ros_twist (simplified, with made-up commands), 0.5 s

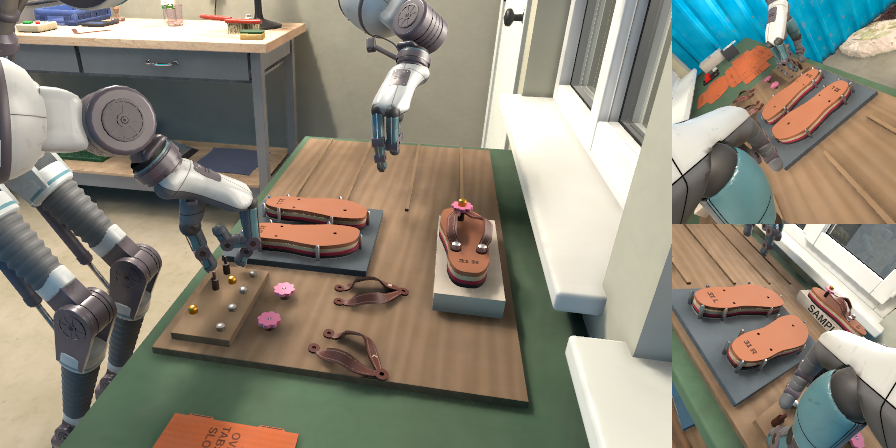R 563 -292 51, -1 0 -100, 87 48 -1, 12, tips 22 35 153, 23 81 155, 8 55 93. L 752 67 101, 1 -1 -100, 13 99 -1, 47, tips 21 -12 154, 21 -104 155, 9 -54 93. Base. Camera 880 -910 464, -21 86 -47, 97 23 0

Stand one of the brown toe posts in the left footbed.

right_twist: {linear: {x: 0.000, y: -0.001, z: -0.025}, angular: {x: 0.00, y: 0.00, z: 0.00}}
right_gripper: {position: 0.012}
right_thumb: {thumb_x: 0.000, thumb_y: 0.000, thumb_z: 0.000}
right_index: {index_x: 0.000, index_y: 0.000, index_z: 0.000}
right_middle: {middle_x: 0.000, middle_y: 0.000, middle_z: 0.000}
left_twist: {linear: {x: 0.000, y: 0.000, z: 0.000}, angular: {x: 0.00, y: 0.00, z: 0.00}}
left_gripper: {position: 0.048}
left_thumb: {thumb_x: 0.000, thumb_y: 0.000, thumb_z: 0.000}
left_index: {index_x: 0.000, index_y: 0.000, index_z: 0.000}
left_middle: {middle_x: 0.000, middle_y: 0.000, middle_z: 0.000}
cmd_vel: {linear: {x: 0.000, y: 0.000}, angular: {z: 0.000}}
